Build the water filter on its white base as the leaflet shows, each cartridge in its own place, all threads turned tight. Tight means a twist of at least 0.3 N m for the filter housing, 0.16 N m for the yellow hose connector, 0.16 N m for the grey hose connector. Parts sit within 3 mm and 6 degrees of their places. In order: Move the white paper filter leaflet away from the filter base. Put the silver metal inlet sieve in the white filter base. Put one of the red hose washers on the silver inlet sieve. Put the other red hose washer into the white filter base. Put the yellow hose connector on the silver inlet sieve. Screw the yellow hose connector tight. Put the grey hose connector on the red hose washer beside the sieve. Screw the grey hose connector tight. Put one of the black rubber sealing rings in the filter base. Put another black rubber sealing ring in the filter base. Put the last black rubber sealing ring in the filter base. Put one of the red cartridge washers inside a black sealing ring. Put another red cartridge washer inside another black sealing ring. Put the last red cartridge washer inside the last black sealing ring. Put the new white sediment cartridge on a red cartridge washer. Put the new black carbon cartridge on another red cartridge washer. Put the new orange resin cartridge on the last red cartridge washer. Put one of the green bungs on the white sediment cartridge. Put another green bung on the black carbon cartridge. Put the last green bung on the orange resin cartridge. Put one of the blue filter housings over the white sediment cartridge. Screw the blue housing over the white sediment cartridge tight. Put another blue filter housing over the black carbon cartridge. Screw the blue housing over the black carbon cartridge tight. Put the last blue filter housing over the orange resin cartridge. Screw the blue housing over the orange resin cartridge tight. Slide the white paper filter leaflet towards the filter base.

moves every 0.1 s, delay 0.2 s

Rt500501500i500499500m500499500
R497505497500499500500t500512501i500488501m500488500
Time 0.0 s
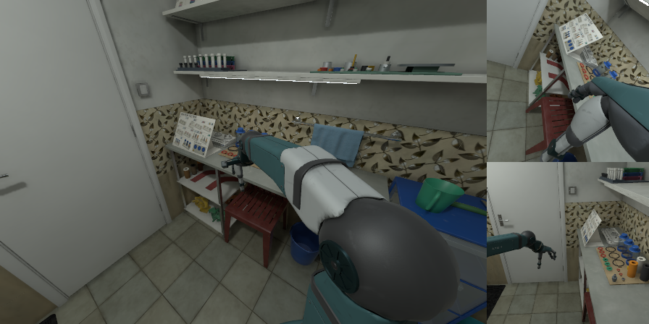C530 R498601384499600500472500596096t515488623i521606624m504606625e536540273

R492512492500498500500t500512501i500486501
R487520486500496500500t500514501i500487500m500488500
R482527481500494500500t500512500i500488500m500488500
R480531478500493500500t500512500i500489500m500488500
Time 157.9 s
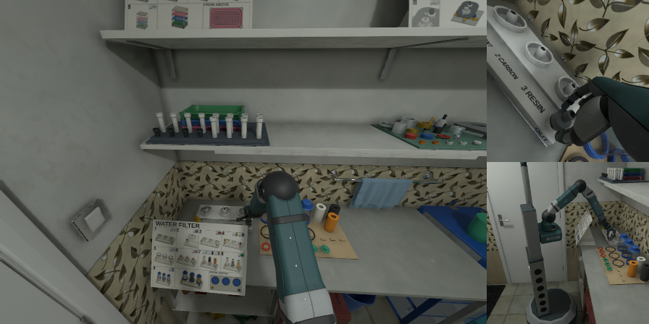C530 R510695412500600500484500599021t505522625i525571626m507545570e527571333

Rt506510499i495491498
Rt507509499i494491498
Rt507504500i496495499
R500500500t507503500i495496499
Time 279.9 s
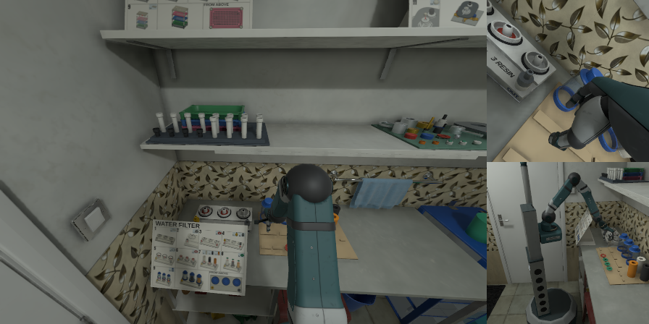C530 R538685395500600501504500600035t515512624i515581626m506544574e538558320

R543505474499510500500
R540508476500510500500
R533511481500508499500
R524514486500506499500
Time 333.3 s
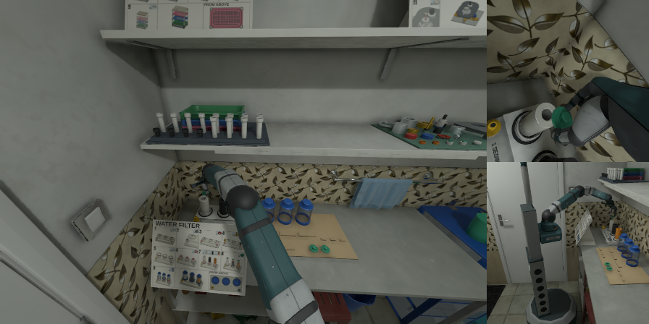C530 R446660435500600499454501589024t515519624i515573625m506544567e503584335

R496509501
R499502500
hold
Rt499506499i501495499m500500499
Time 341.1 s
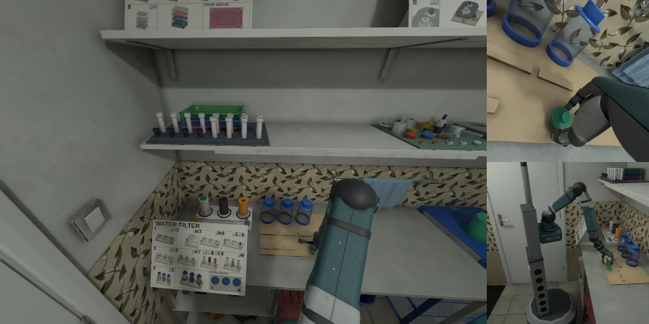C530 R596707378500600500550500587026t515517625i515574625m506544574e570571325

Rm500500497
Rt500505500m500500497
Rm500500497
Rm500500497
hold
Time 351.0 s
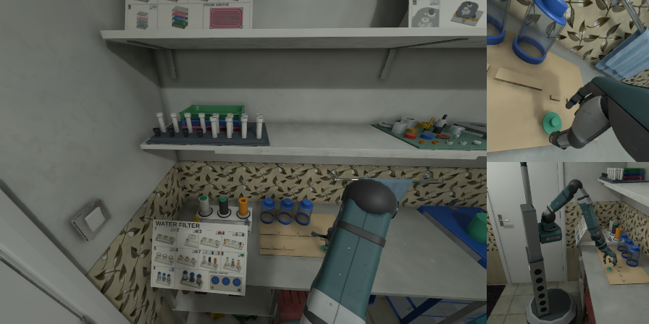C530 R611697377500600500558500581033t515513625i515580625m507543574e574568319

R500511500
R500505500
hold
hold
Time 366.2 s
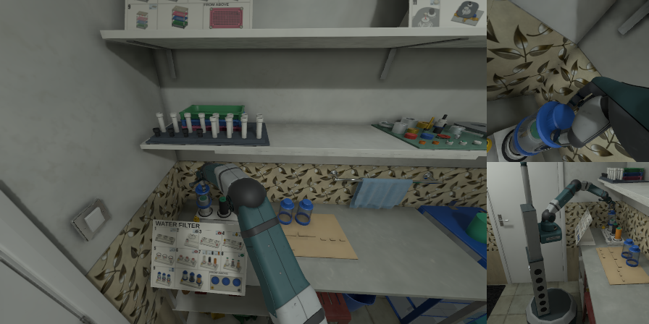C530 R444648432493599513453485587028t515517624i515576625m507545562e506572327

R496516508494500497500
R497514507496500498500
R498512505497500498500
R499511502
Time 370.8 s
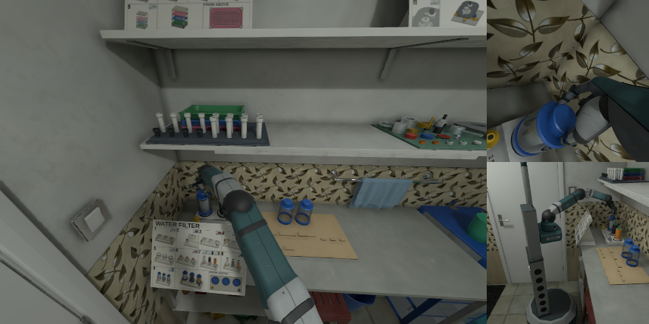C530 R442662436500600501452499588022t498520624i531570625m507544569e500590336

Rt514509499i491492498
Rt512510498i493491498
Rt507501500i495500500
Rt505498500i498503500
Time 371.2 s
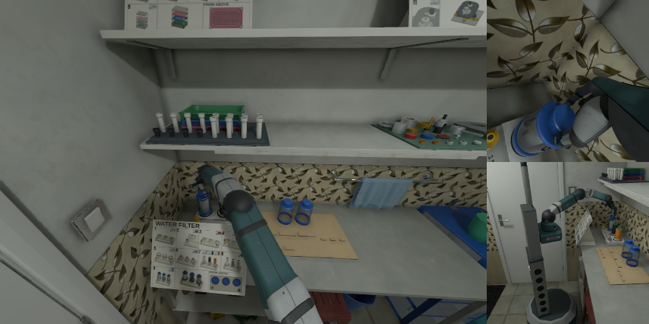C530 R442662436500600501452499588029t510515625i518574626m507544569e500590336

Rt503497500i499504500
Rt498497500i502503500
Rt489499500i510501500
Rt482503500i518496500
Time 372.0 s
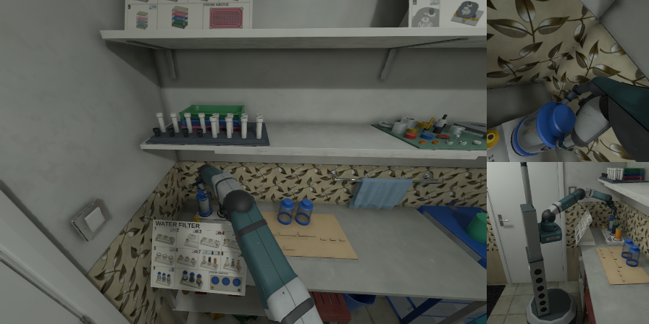C530 R442662436500600501452499588030t499514625i531575626m507544569e500590337

Rt507511500i495490498
Rt508507501i495492499
R500500500t509506500i494493498
Rt510505500i492494498
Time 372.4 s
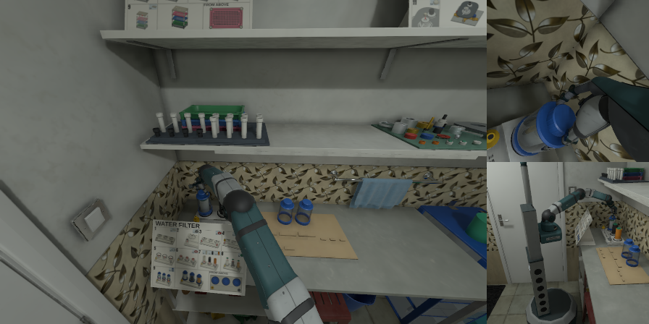C530 R442662436500600501452499588019t495523625i534568625m507544569e500590337

Rt513505499i491495498
Rt514505499i490495498
Rt515507499i490494498
Rt514508499i490493499
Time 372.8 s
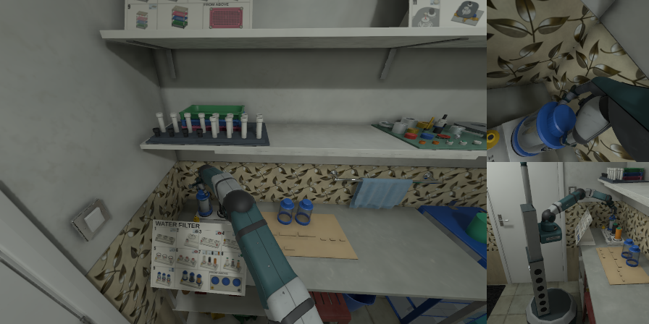C530 R442662436500600501452499588023t499519624i529571625m507544569e500590336

Rt513510499i492492499
Rt511511499
Rt506499500i498501500
Rt504496500i499504500
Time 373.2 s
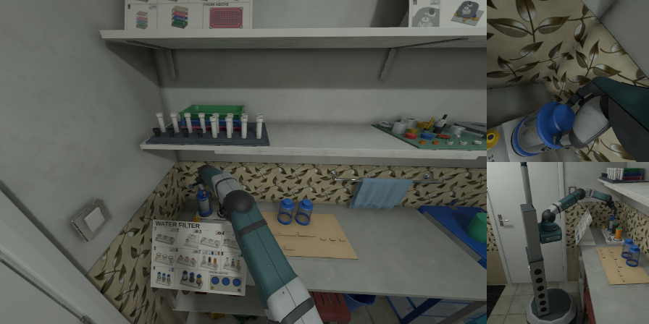C530 R442662436500600501452499588029t512515624i516575626m507544569e500590337

Rt501496500i500504500
Rt493498500i506502500
Rt484502500i515499500
Rt479507500i520494500
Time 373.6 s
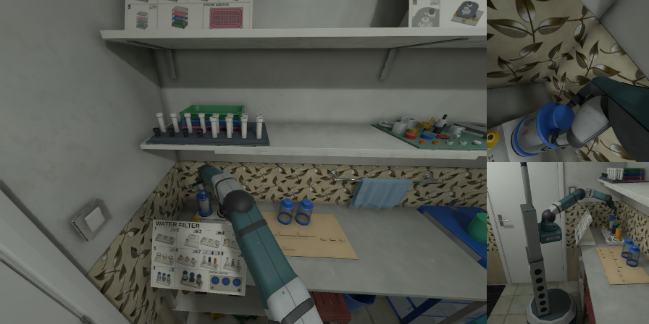C530 R442662436500600501452499588034t517512625i514578625m507544569e500590337

Rt484509500i516492500
Rt493510499i507491499
Rt502511500i498490499
Rt506511500i494489499
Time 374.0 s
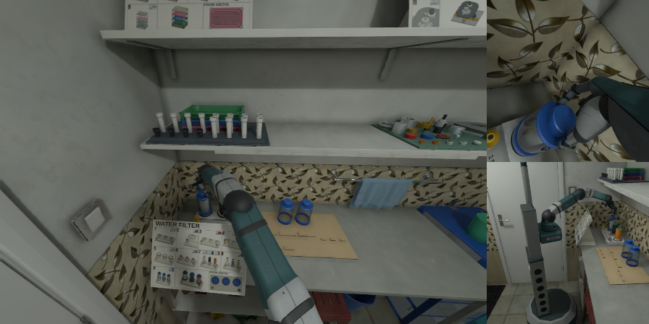C530 R442662436500600501452499588028t496516625i534574626m507544569e500590337

Rt508508501i494492499
Rt508506500
Rt510506500i493494498
Rt512505500i492495498
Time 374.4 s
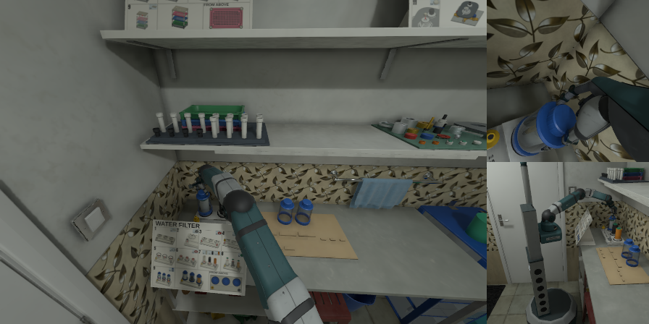C530 R442662436500600501452499588019t495522625i534568626m507544569e500590337

Rt513505499i490495498
Rt515506499i490494498
Rt515507499i490493498
Rt513509499i491492499
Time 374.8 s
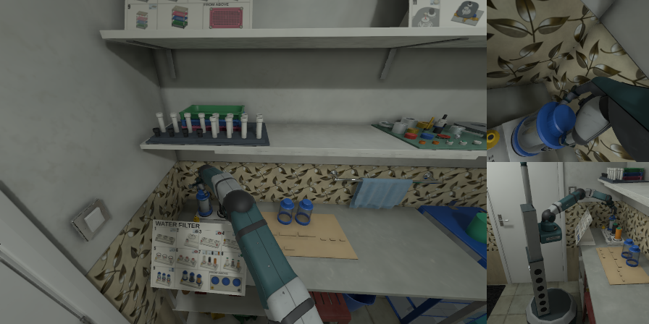C530 R442662436500600501452499588025t501518624i527572626m507544569e500590337

R501499500t511510499
Rt506501500i496500500
Rt504498500i498503500
Rt503497500i499504500
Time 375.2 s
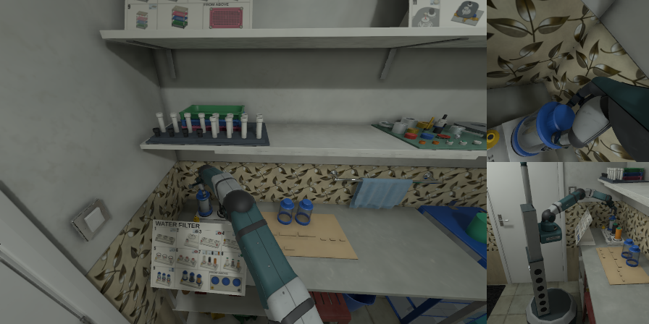C530 R442662436500600501452499588030t514515625i515575626m507544569e500590337

Rt497497500i504503500
Rt488500500i512500500
Rt480504500i519496500
Rt480508499i518493499
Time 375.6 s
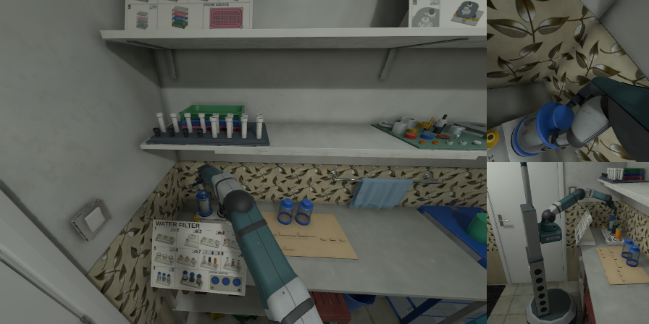C530 R442662436500600501452499588034t517512625i514579626m507544569e500590337

Rt488509499i510492499
Rt499510500i501491499
Rt506511500i496489499
Rt507511500i495490499
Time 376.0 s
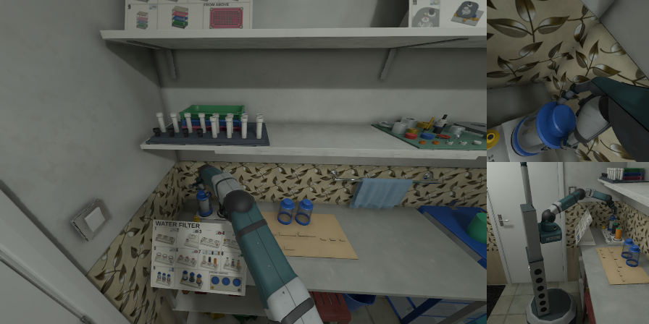C530 R442662436500600501452499588025t494518624i535572625m507544569e500590337

Rt508507501i495492499
R500500500t509506501i493493499
Rt511505500i492494498
Rt513505499i491495498
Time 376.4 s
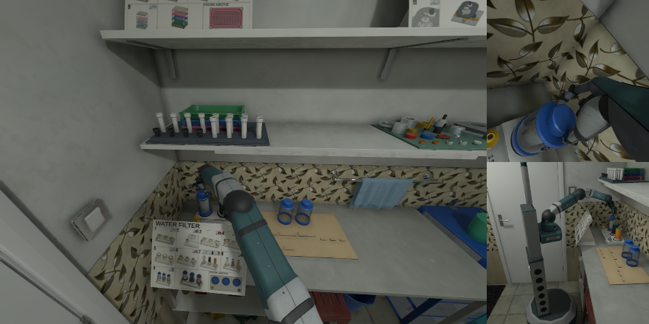C530 R442662436500600501452499588019t496523624i534568625m507544569e500590337

Rt514505499i490495498
Rt515507499i489494498
Rt514508499i490493498
Rt513510499i493491499
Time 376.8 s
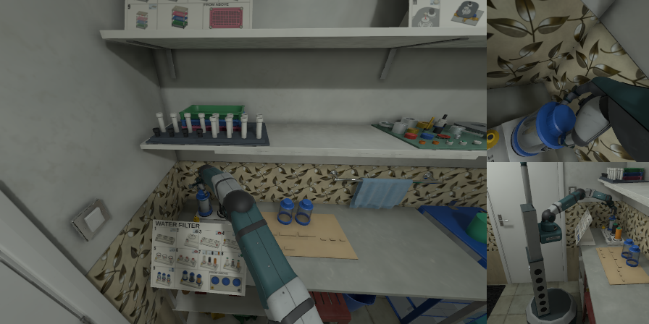C530 R442662436500600501452499588026t503518624i526572625m507544569e500591337

hold
Rt505499500i498502500
Rt504496500i499505500
R500500500t500497500i500504500
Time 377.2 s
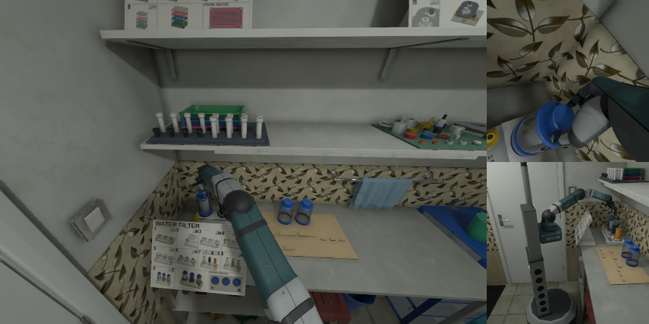C530 R442662436500600501452499588029t514515625i514575626m507544569e500591337

Rt492499500i508502500
Rt482503500i516497500
Rt479507500i520493500
Rt485508500i514492500
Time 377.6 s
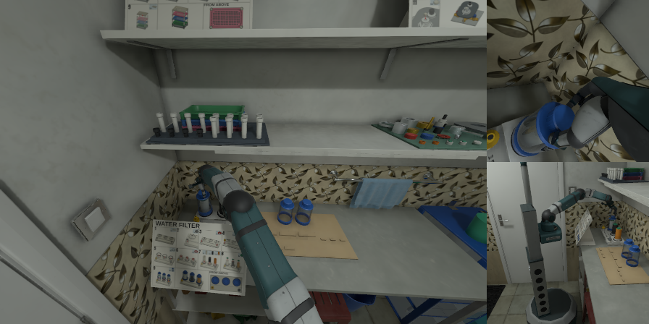C530 R442662436500600501452499588035t514512625i516579626m507544569e500591337

Rt495509500i505491500
Rt503511500i497490499
Rt507512500i495490498
Rt508508500i495492498
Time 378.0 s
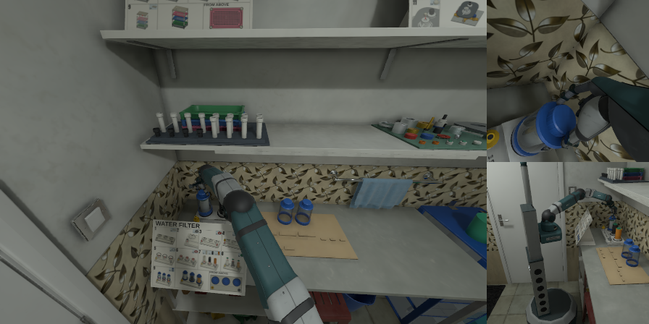C530 R442662437500600501452499588023t494519624i536570626m507544569e500591337

Rt509506500i494493498
Rt510505500i492494498
Rt512505500i491495498
Rt513505499i490495498
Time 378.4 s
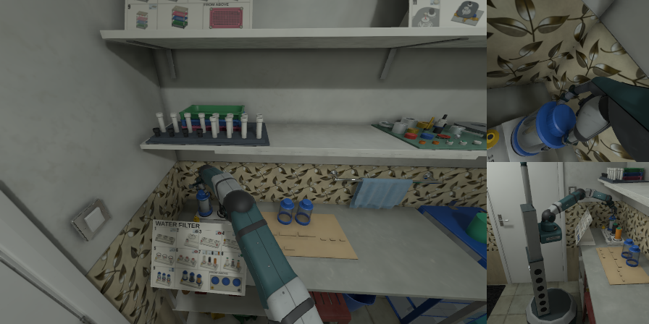C530 R442663436500600501452499588019t496522624i533568625m507544569e500591337

Rt515506499i490494498
Rt515508499i491493498
Rt514509499i492492499
hold
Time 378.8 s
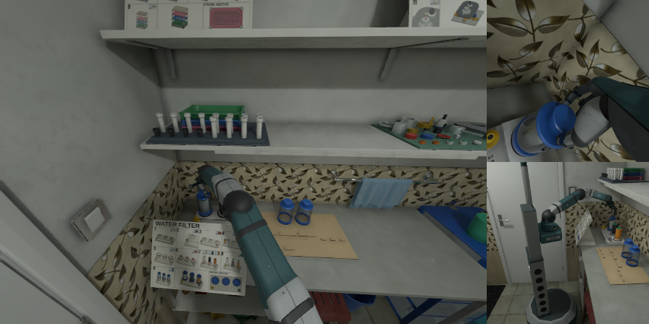C530 R442663436500600501452499588027t505517624i523573625m507544569e500591337

Rt506500500i497501500
Rt504497500i499504500
Rt502497500i499504500
R500500500t496498500i505503500
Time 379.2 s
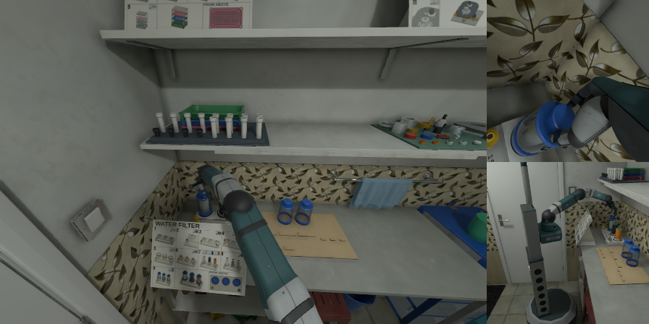C530 R442663436500600501452499588030t515515625i514575626m507544569e500591337

Rt486501500i513499500
Rt479505500i519495500
Rt481508500i517493500
Rt491509500i509492500
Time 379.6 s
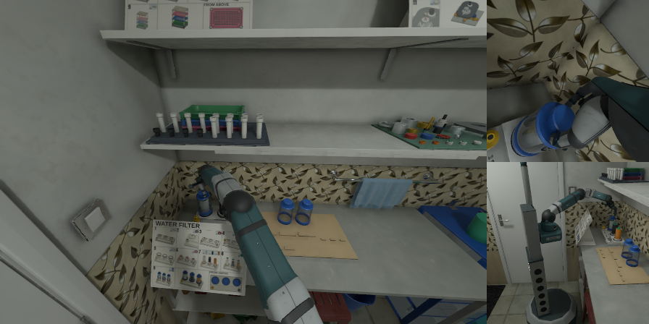C530 R442663437500600501452499588035t511512625i520579626m507544569e500591337

Rt501511500i500490499
Rt507512500i495489498
Rt508509500i494492498
Rt508507500
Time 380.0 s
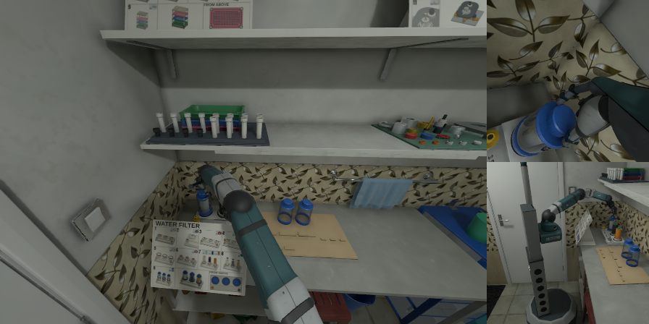C530 R442663437500600501452499588021t494521625i535569626m507544569e500591337

Rt510506500i494494498
Rt511505500i492494498
Rt513505500i491495499
Rt515506500i490495499
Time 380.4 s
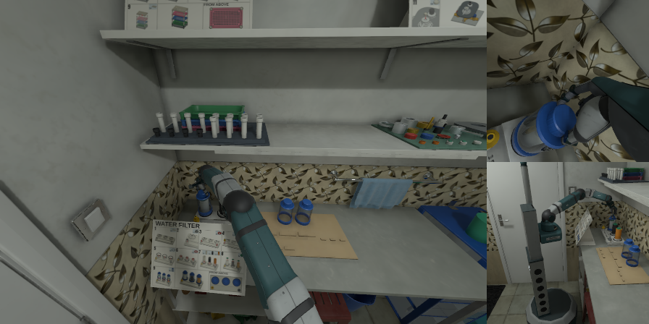C530 R442663436500600501452499588020t497521624i532569625m507544569e500591337

Rt515507499i490494498
Rt515509499i491493499
Rt512510499i493491499
Rt507501500i495500500
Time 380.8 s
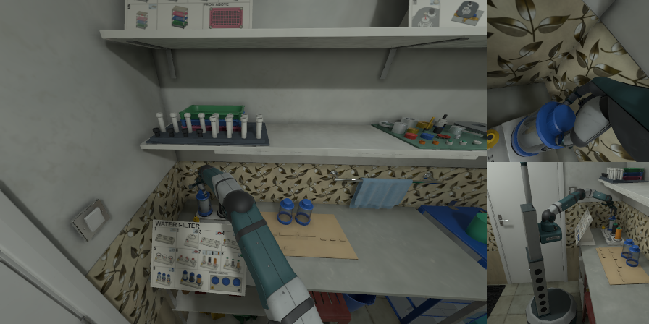C530 R442663436500600501452499588028t507516625i521574626m507544569e500591337

Rt505498500i498503500
Rt503497500i499505500
Rt499498500i502503500
Rt489500500i510501500
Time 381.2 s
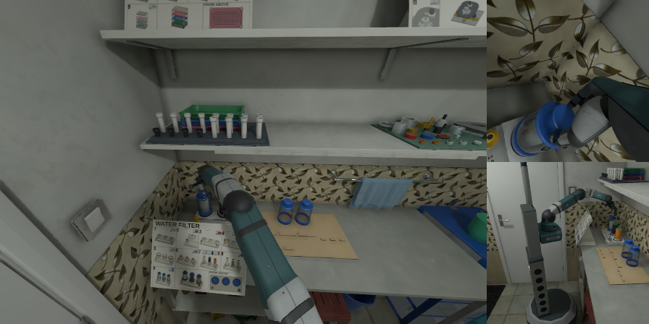C530 R442663436500600501452499588032t515513625i514576626m507544569e500591337

Rt481503500i518496500
Rt480507499i520493499
Rt487509499i512492499
Rt497510500i503491499
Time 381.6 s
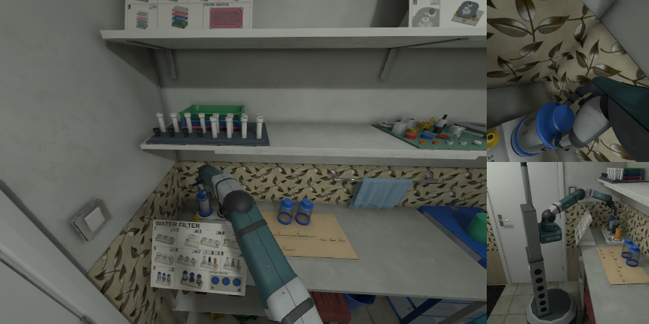C530 R442663437500600501452499588034t506512625i524578626m507544569e500591337

Rt504511500i496490499
Rt507511500i494490499
Rt508507500
R500500500t509506501i494493499
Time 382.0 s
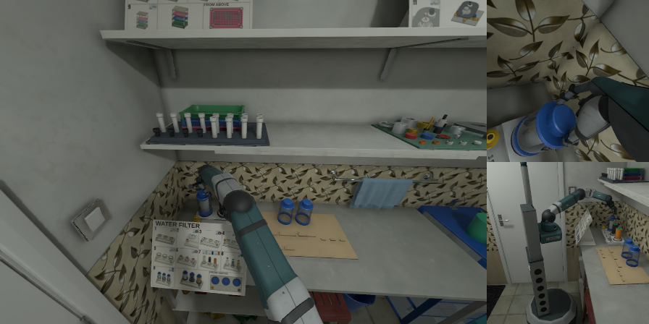C530 R442663437500600501452499588019t495522625i535568625m507544569e500591337

Rt511505500i493494498
Rt513505500i491495498
Rt514506499i490495498
Rt515507499i490494498
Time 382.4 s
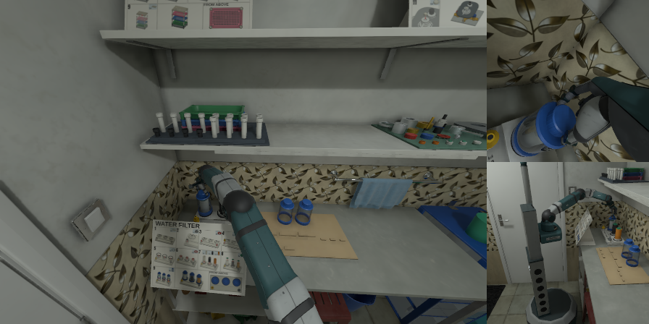C530 R442663436500600501452499588021t497521624i532569626m507544569e500591337

Rt515508499i491493499
Rt513510499i492492499
Rt511511499
Rt506499500i497501500
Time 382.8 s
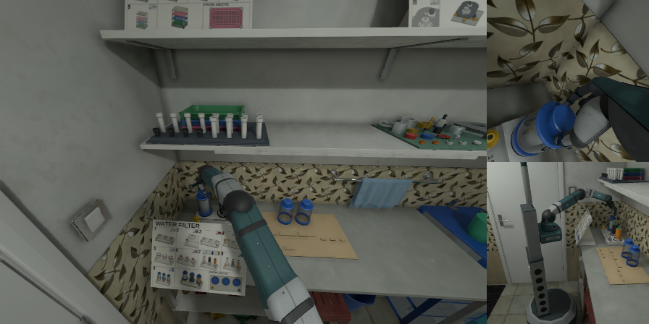C530 R442663436500600501452499588029t508516624i520574625m507544569e500591337

Rt504496500i499504500
Rt502496500i500504500
Rt494498500i507503500
Rt484502500i515499500
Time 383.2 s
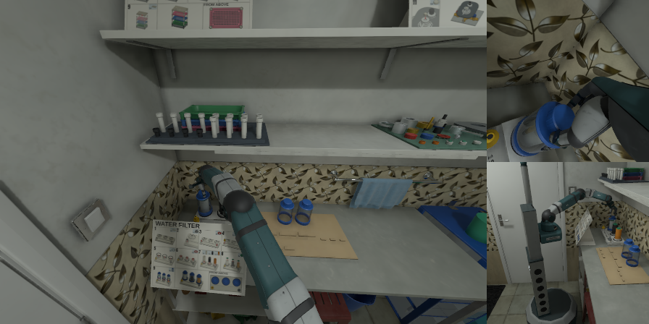C530 R442663436500600501452499588032t516513625i514576626m507544569e500591337

Rt479507500i519494500
Rt483509500i515492500
Rt493510499i507491499
Rt502511500i499490499
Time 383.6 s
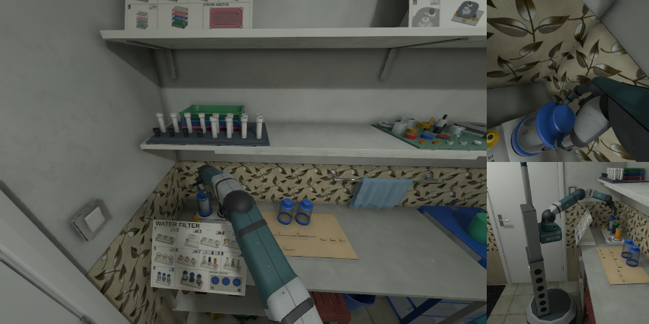C530 R442663436500600501452499588032t502513625i528577626m507544569e500591337

Rt507511500i495489498
R500500500t508508501i494492499
Rt508506501
Rt510506500i493494498
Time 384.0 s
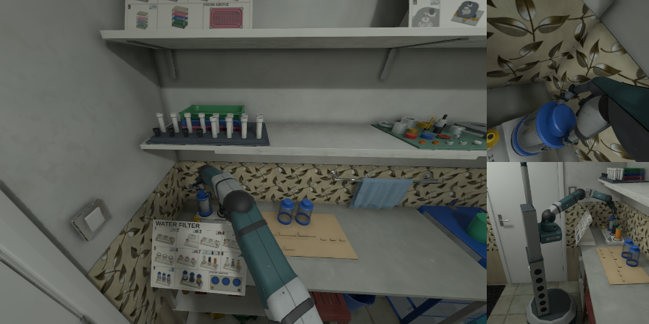C530 R442663436500600501452499588019t495522625i535568625m507544569e500591337

Rt512505499i492494498
Rt513505499i490495498
Rt515506499i490494498
Rt515508499i490494498
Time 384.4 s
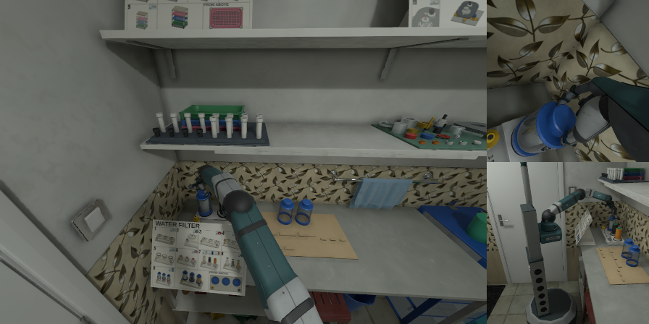C530 R442663436500600501452499588022t499520624i530570625m507544569e500591337

Rt514509499i491492499
Rt512510499
Rt507500500i496501500
Rt504498500i498503500
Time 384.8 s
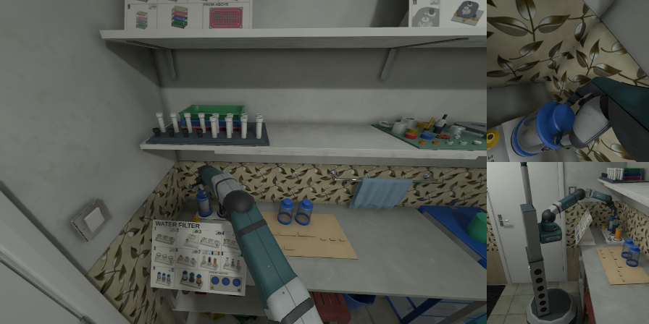C530 R442663436500600501452499588029t511515624i518574625m507544569e500591337

Rt503497500i499504500
Rt497498500i503503500
Rt488500500i512500500
Rt481504500i519496500
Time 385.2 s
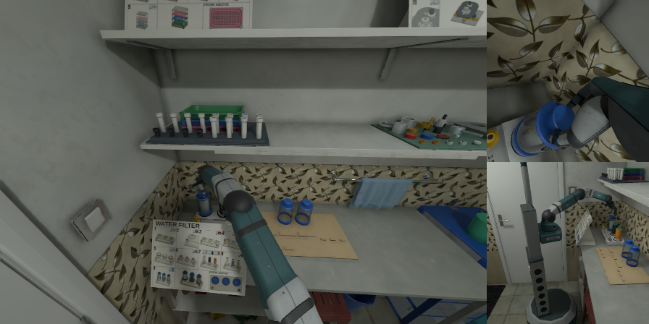C530 R442663436500600501452499588033t517513625i513578626m507544569e500591337

Rt481508500i519493500
Rt489509500i511492500
Rt498510500i501491499
Rt505512500i495489498
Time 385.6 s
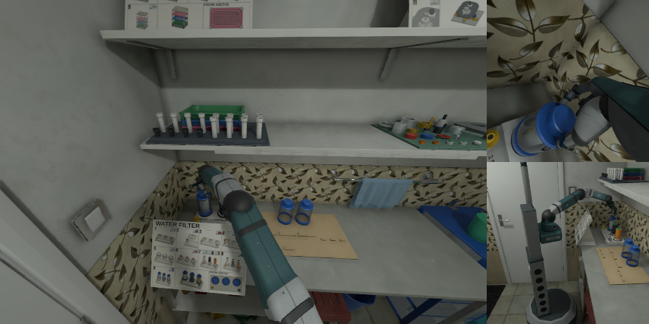C530 R442663436500600501452499588030t498515625i532575626m507544569e500591337

Rt506511500i494490498
R500500500t508507501i494492499
Rt509506500i493493499
Rt511505500i492494499
